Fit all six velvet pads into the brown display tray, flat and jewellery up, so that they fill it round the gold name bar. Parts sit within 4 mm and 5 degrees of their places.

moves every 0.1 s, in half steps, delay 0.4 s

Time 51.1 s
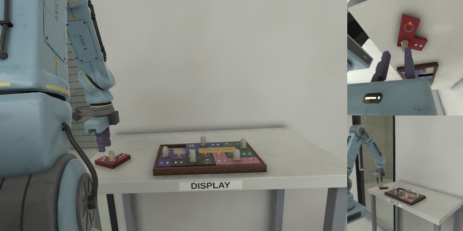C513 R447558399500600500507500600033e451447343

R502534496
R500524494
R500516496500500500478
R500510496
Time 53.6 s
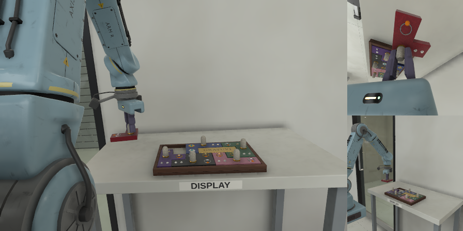C513 R467548405500600500440500580015e462445341

R581510525500416500500
R579522523500416498500
R555536516500428500500
R532544509502440500500
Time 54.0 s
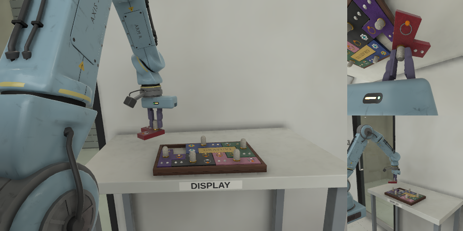C513 R485548410500600500405500531015e473448344

R514542505502462500500
R504530500500482498500
R498518500
R498510500
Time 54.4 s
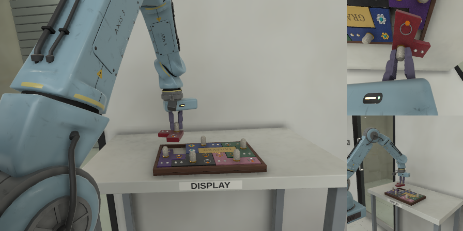C513 R499553413500600500402500479015e485454349

hold
R500502500
hold
hold
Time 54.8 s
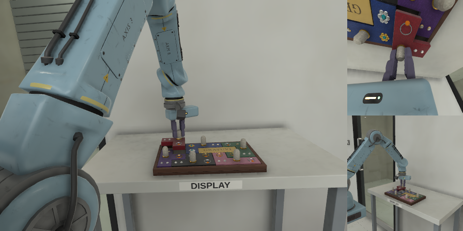C513 R500560414501600500408500461015e488457352

hold
R500500498
R500502498500498500500
R500504498
R500506498
R500508500
R500510500
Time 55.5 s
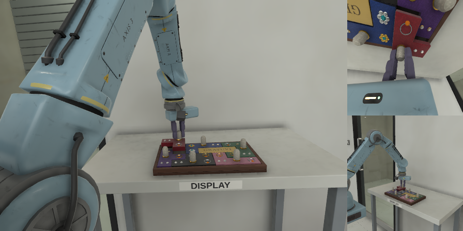C513 R500560414500600500408500462015e489457353

R500510500
R500508500
R500508500
R500510500
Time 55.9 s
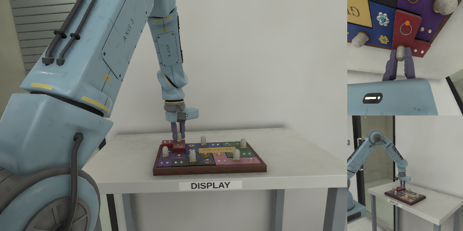C513 R500561414501600500408500461015e489457353

R500510500
R500510500
hold
R500504500
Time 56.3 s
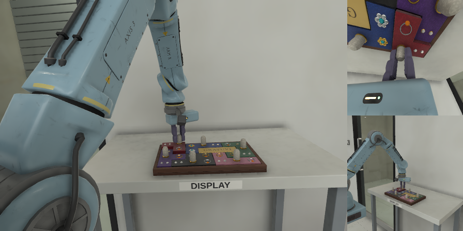C513 R500564414500600500408500461015e489458354

hold
hold
R500500500500500502510
R500500500500500500509
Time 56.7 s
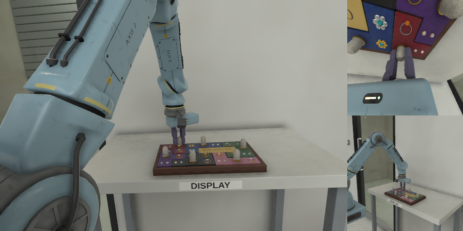C513 R500566414500600500408500461015e490459355

R500500500500500500500
hold
R498494498
R494480498
R494456496
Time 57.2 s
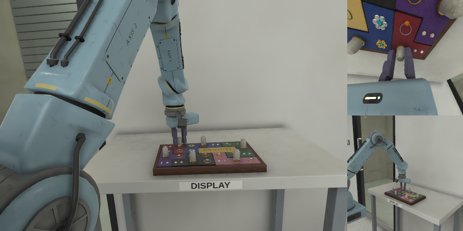C513 R500566414500600500408500461025e490459355

R498426494500504500500
R503406480500526500500
R506398456500558500500
R511406428500576500525
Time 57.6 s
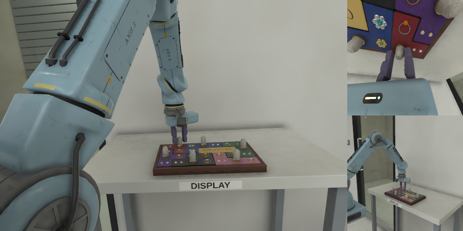C513 R500564413500600500408500461025e489458354

R516422407500578500500
R518442393500570500500
R518456389498558502500
R518470397498544502500
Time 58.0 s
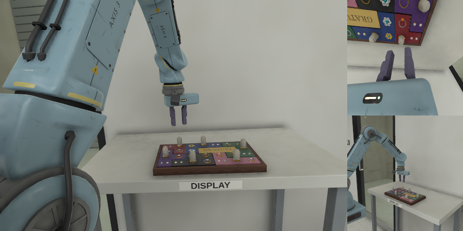C513 R500545408500600500402500482025e483449342

R515480415498532500500
R510488436498520500500
R508494458500510500500
R505498478500506500500
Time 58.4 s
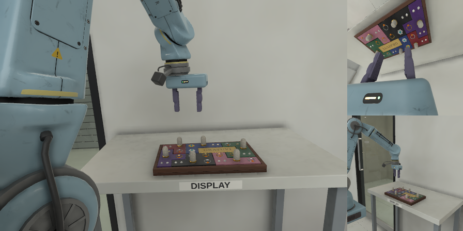C513 R503531387500600501406500533050e472440322

hold
hold
R500500500
hold
